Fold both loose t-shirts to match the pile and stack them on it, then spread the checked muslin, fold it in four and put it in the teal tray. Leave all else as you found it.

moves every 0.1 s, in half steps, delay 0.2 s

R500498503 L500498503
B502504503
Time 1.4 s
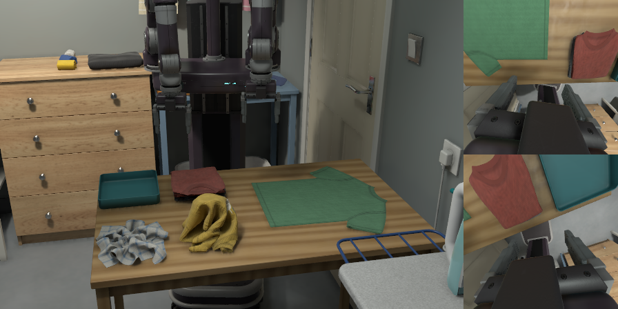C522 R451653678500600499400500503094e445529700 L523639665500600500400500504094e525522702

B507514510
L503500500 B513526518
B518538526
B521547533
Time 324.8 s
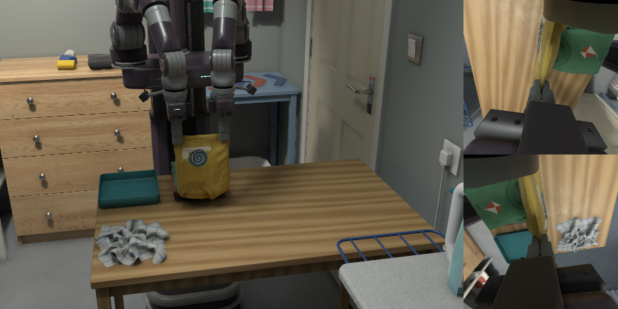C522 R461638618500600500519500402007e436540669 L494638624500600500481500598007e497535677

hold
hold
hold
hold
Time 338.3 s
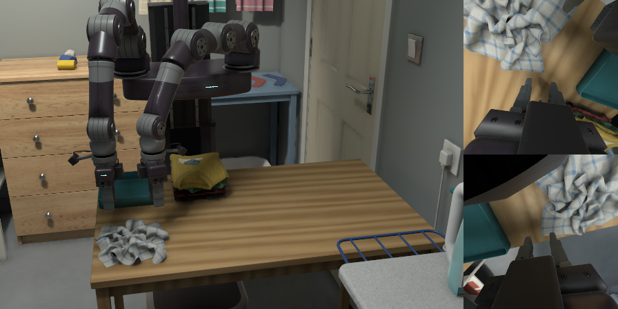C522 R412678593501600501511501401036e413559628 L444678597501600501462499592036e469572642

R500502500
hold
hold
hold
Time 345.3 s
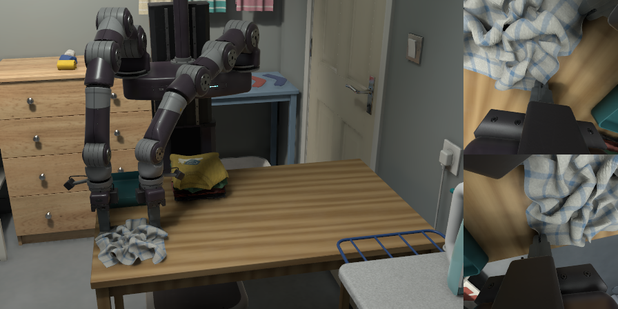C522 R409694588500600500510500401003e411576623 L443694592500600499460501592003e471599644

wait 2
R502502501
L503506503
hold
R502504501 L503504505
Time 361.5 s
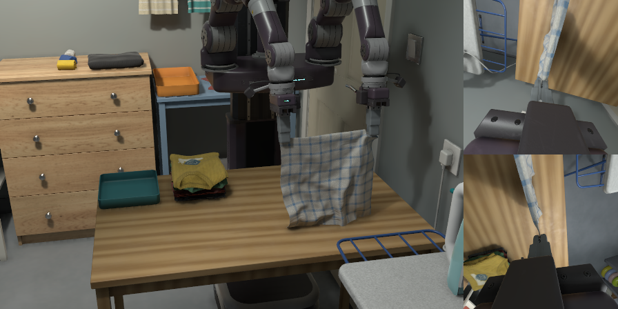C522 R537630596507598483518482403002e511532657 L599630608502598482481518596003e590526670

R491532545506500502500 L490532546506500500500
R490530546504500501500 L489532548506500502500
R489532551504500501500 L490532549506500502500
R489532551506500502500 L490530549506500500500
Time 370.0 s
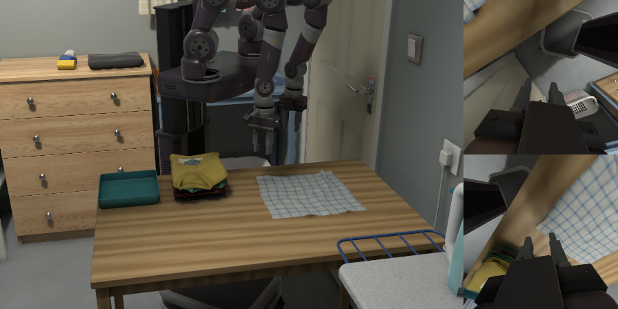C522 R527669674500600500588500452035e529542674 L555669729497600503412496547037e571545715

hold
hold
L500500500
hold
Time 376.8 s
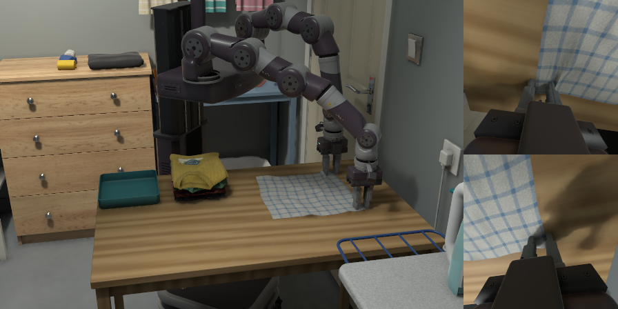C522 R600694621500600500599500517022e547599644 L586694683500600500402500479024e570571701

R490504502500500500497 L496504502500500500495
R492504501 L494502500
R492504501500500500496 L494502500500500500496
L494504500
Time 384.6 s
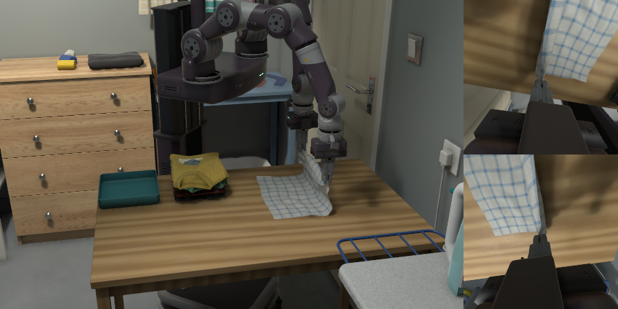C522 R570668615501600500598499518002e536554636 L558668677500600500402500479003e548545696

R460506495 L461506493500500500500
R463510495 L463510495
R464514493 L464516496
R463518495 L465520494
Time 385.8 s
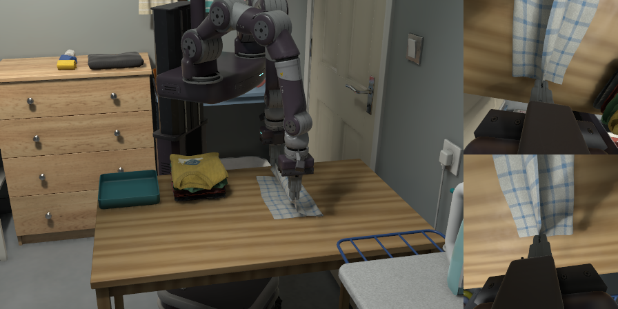C522 R547680609500600500598500520002e527558626 L535681672500600500402501480003e532555687

R487520500 L486520498
R487516500500498500500 L489518501
R490512499 L492514501
R493508502 L494508500
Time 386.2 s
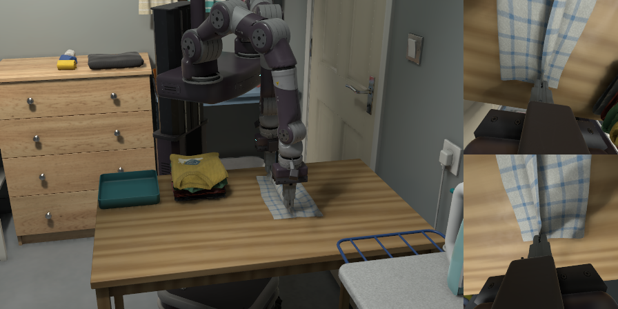C522 R543686608500600500598500520002e526563624 L531686671500600500402500480003e529561685

hold
hold
hold
hold
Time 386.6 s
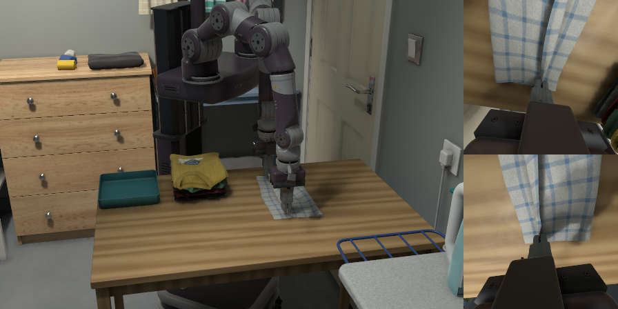C522 R541689608500600500598500521002e526565623 L530689671500600500402500480003e528563685

R497500500 L497502503
R493504499 L495504503
R490506499 L492506501
R487506500 L490508499
R487506500 L489508501
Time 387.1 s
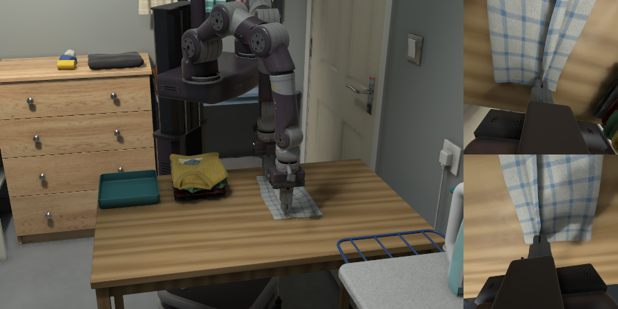C522 R541689608500600500598500521002e525565623 L530689671500600500402500479003e528564685

R486506498 L489506501
R486504498 L489504501
R487502500498502499518 L489502501500500500518
R489500501 L487502500
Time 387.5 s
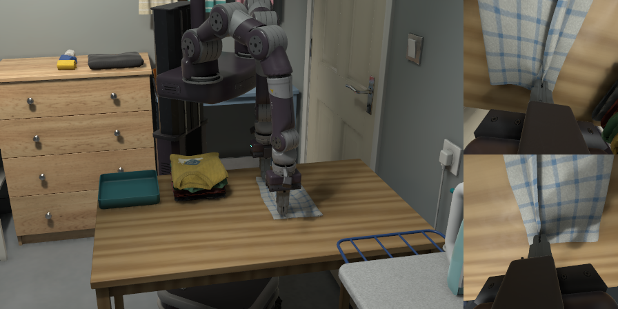C522 R538691607500600500598500521002e524567622 L527691670500600500402500480003e526566684

R487498500499500502525 L487500500500500500509
R483498499 L483498499
R480500499500500500529 L478498498500500500503
R477498499 L477500496
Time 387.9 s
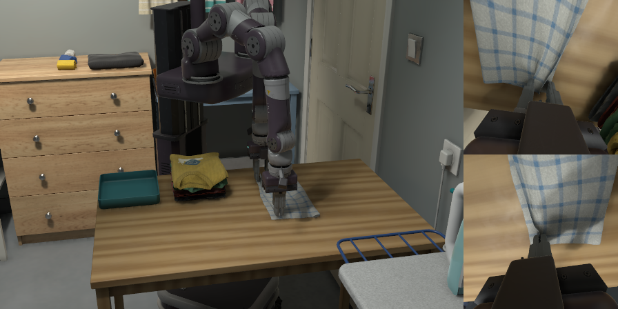C522 R535692607500600500598500520002e523567621 L525692670500600500402500480028e523566684

R476496498500500500510 L477500496
R477496496 L477498499
R478496498 L478494498
R483486499 L483486499
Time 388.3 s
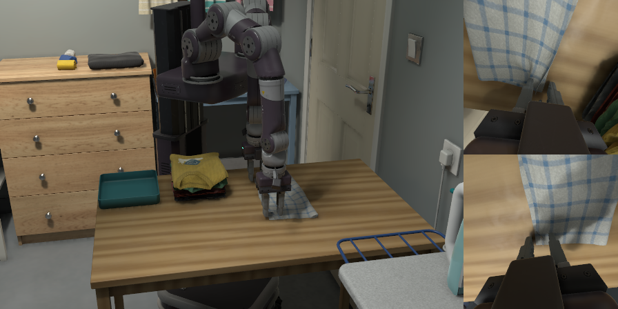C522 R530692606500600500598500520033e520566619 L520692669500600501402500479031e519567684

R489474501 L489476501499500502503
R495464503 L495464503
R497458503 L499456502
R500454503 L502456501
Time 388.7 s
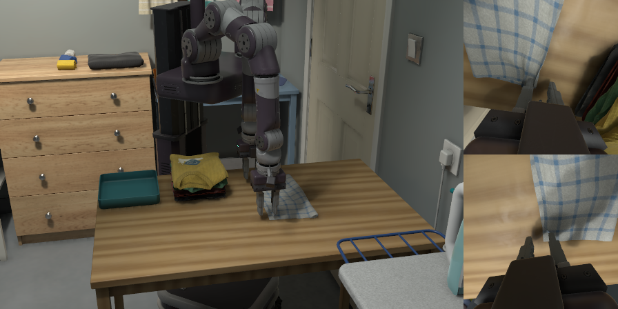C522 R527689605500600500598500520033e517563618 L516689668500600500402500480032e517564684

R503456503 L503456503
R507458504 L507458504
R509458505 L509460505
R510462503 L509464505
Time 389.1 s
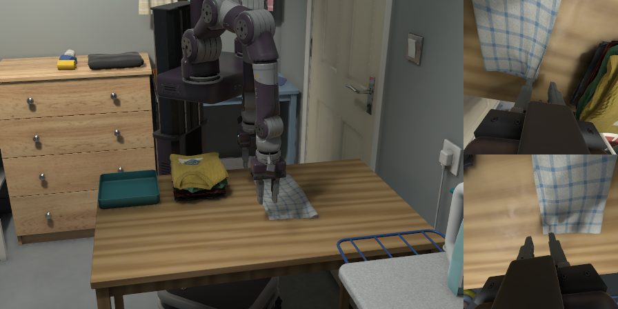C522 R527680605500600499598500520033e516555620 L516680668500600500402500479034e517555686

R510468503 L507468504
R507476504 L507476504
R503482503 L505482504
R502490501
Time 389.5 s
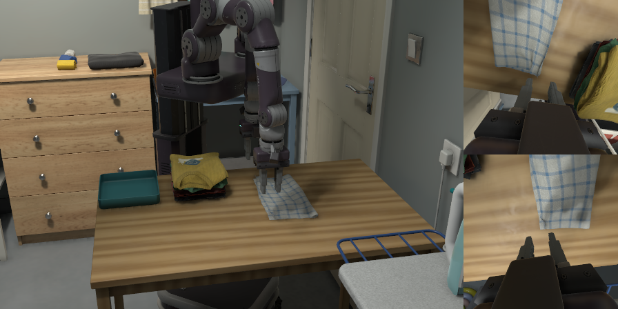C522 R529671605500600499598500520033e516548623 L519672669500600500402500480034e519548689

R500496503
L500498500
hold
hold
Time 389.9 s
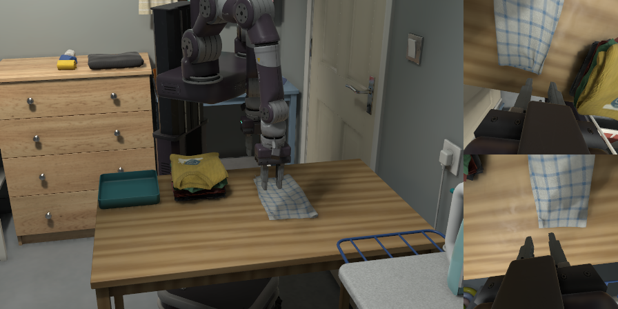C522 R530669605500600500598500520033e516546623 L519670669500600500402500479034e519546690

R500498503500504500500 L503498503498504499500
R500498503500508500500 L510496501498508499500
R500496503500512500500 L517496499500512500500
R502496501500516500500 L522494495500518500500
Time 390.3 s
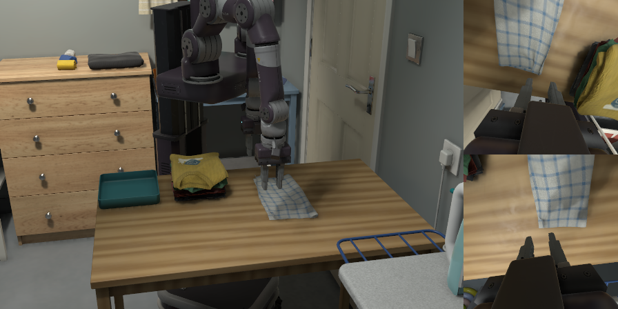C522 R530669605500600500598500519033e516546623 L520669669500600500402500481034e519546690

R502496501500520500500 L528492495500522500500
R500496503500524500500 L532492496500526500500
R502494501500528500500 L536492494501528498500
R502494501499530502500 L537492490501530498500
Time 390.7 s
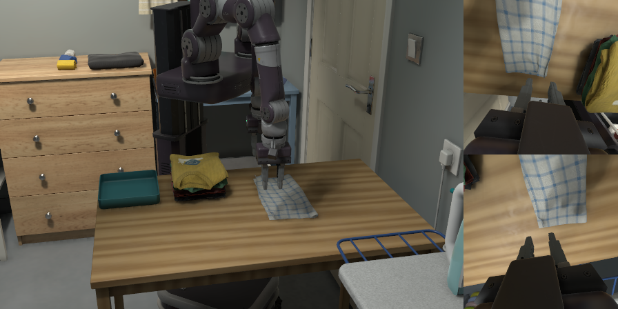C522 R530669605500600500600500507033e516546624 L525668667500600500400500494034e523545690

R502496501499532502500 L537492490498532499500
R502496501500532500500 L539492488498532499500
R503496503498532499500 L536492486500534500500
R502496501498532499500 L533494486500534500500
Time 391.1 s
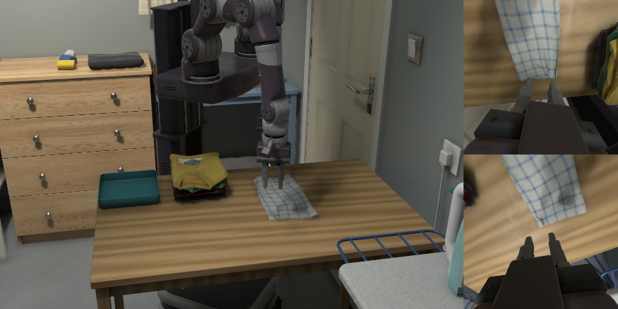C522 R531668605500600500599500484033e516545624 L533667665500600500401500517034e529545691

R502498501500532500500 L533496486500532500500
R502498501500532500500 L531494485498532499500
R502498501500532500500 L528496485498532499500
R502496501500532500500 L527498483500532500500
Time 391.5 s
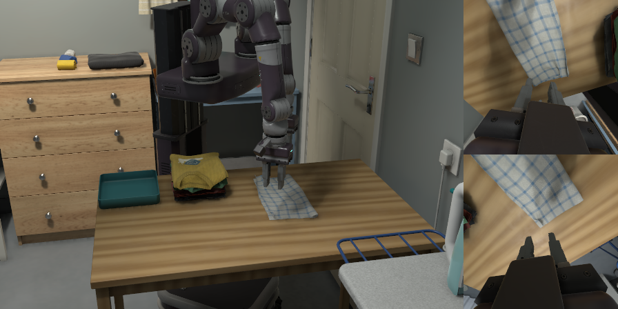C522 R531668605500600500591500460033e516545624 L541666661500600500409500542034e534546691

R502498501500532500500 L527498481501532498500
R502498501500532500500 L525498479500532497500
R500498503499532502500 L525500479498532499500
R500498503499532502500 L525500479500532500500
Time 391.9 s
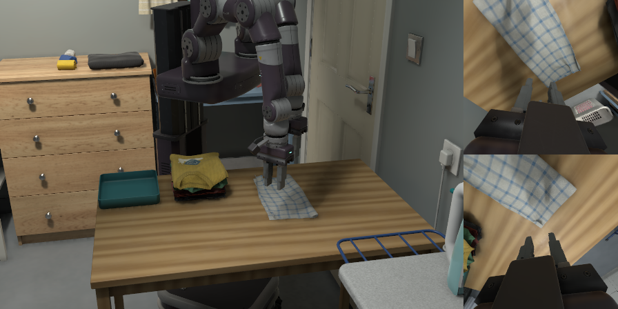C522 R532668605500600500578500438033e516545624 L548665657500600500423500563034e538548690

R502500501500532500500 L524498478500532500500
R502500501500532500500 L521498478498532499500
R500500503500532500500 L521500475498530499500
R500500503500530500500 L519502477500528500500
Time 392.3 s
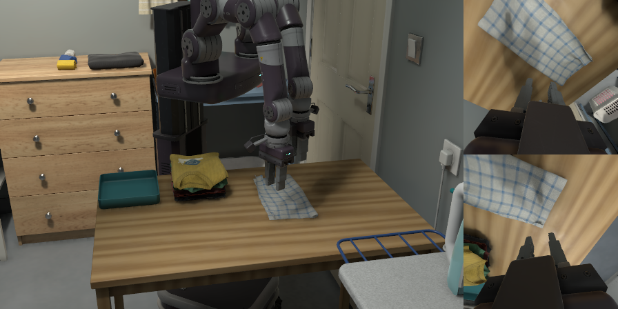C522 R532668605500600500560500420033e516546624 L553666651500600501441500581034e541551689

R499500502500528500500 L518500479500528500500
R502500501500526500500 L514500480498526499500
R502500501500522500500 L510500482497522500500
R499500502500518500500 L507500485499518502500
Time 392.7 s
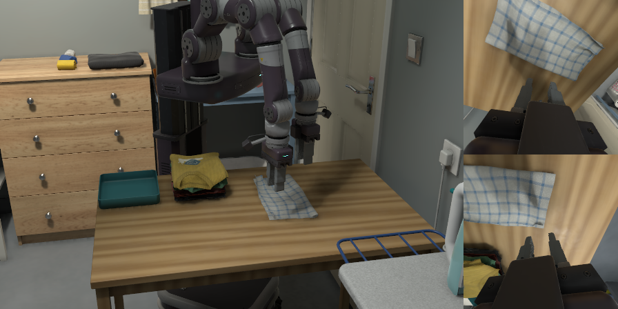C522 R533669605500600500540500408033e517546624 L558666646500600501461500592034e543555688

R499498502500514500500 L506500490500512500500
R500498503497510500500 L505500494498508499500
L501498498498504499500
R499498504500500500500
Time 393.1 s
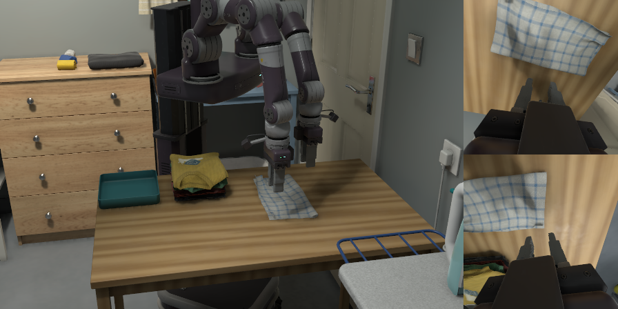C522 R533669604500600501526501403033e517547623 L560666642500600500475500597034e544558687

hold
R499498502
hold
hold
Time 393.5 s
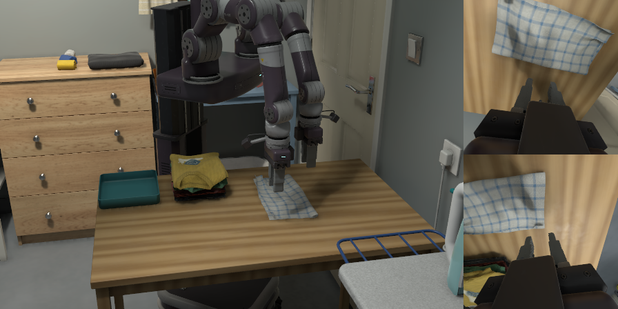C522 R533669605500600500524500403033e517547624 L560666641501600500476500597034e544559687

R502498501 L502498504 B500500499
R503498503 B500501497
R505498504500498500500 L502498504500498500500 B500502496
R506498505 L502498507 B500502495
R506496505500498500500 L504498508500498500500 B501502494
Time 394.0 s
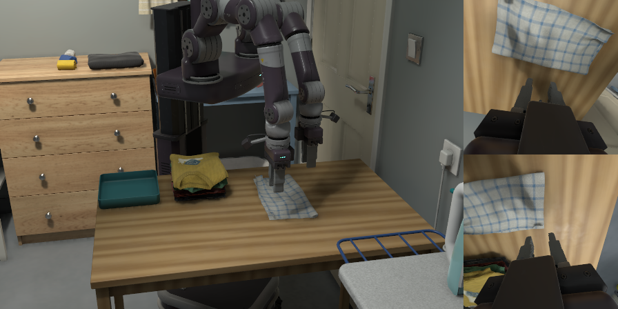C522 R533669604500600500524500403033e517547624 L560666641501600500477500597034e544559687

R507498504500496500500 L505498507500496500500 B501502493
R510498503500496500500 L506500505500496500500 B500502492
R510498503500496500500 L506500508500496500500 B500502491
R509498505498496499500 L505498509500496500500 B501503491
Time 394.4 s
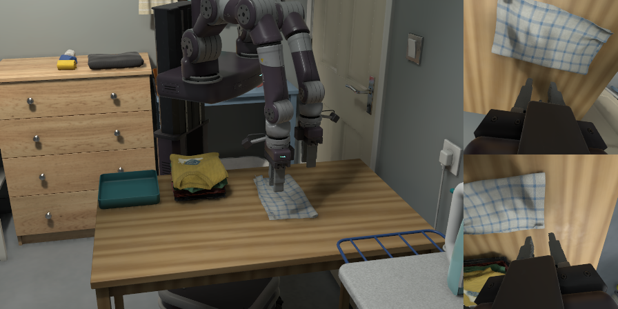C522 R533669604500600500524500403033e517547624 L560666641501600500476500597034e545558687

R513498506498496499500 L507496511500496500500 B501504490
R516498506500496500500 L509498511500496500500 B501504488
R516496506500494500500 L509498511500494500500 B501504487
R517498504500494500500 L509498511500494500500 B501504486
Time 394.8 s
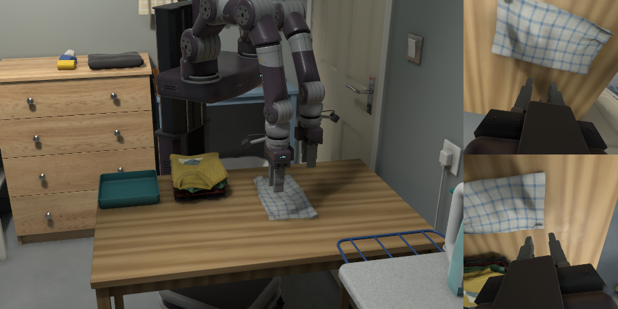C522 R533669605500600500525500403033e516547625 L560666641501600500476500597034e545558687

R517498504500494500500 L509498511500494500500 B501505486
R517498504500494500500 L509498511498494499500 B501505485
R520498507500494500500 L511498512498494499500 B501505484
R520498507500494500500 L512498513500494500500 B501505483
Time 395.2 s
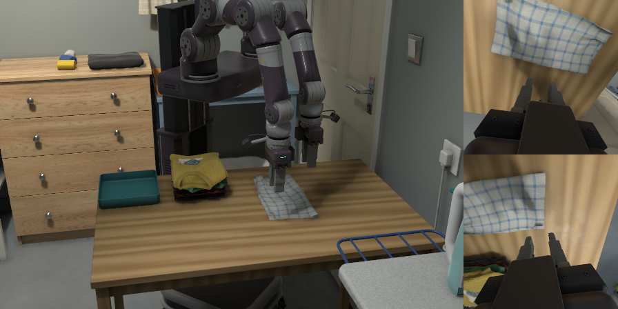C522 R533669605500600500525500403033e516548627 L560667642500600500476500597034e547557686

R522498505498492499500 L512498513500492500500 B501506482
R523498506498492499500 L514498514500492500500 B501506482
R523496506500492500500 L514498514500492500500 B501506481
R526496506500492500500 L514498514500492500500 B502506480
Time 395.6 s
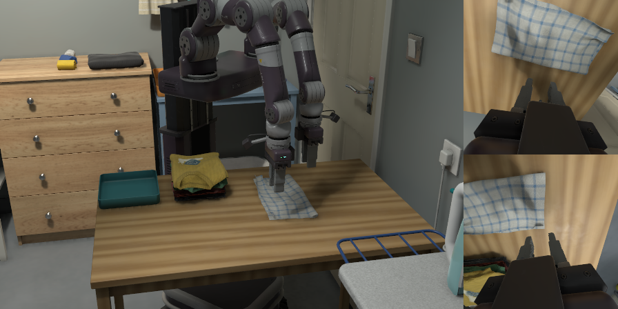C522 R533669605500600500525500403033e515549628 L560667642501600500476500597034e548556686

R526498506500492500500 L514498514500492500500 B502506480
R526498506500492500500 L516498516500492500500 B501506479
R528498508500492500500 L516498516500492500500 B501507478
R526498509500492500500 L514498517500492500500 B502507478
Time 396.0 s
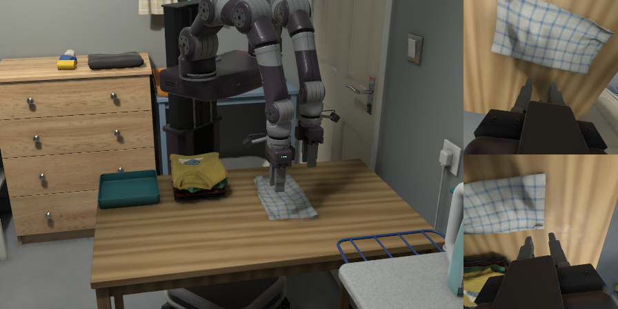C522 R534669605500600500525500403033e514550630 L561666642500600500476500597034e550555685

R528498508498490499500 L517498517500490500500 B502507478
R529498506500490497500 L518498515500490500500 B501507478
R529498509501490498500 L516498516500490500500 B501508477
R529498509500490500500 L514498517500490500500 B502508476
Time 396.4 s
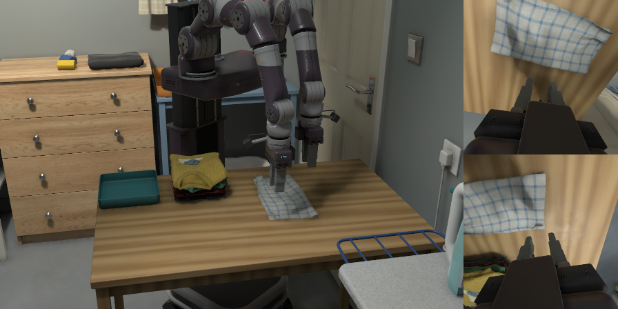C522 R534669605500600500525500403033e513551632 L561667642500600500476500597034e552554684

R530498507500492500500 L519498518500490500500 B502508476
R532498506500490500500 L520498517500490500500 B502507476
R530498507500490500500 L517498517500490500500 B502507476
R529498509498490499500 L517498517501490498500 B502508476
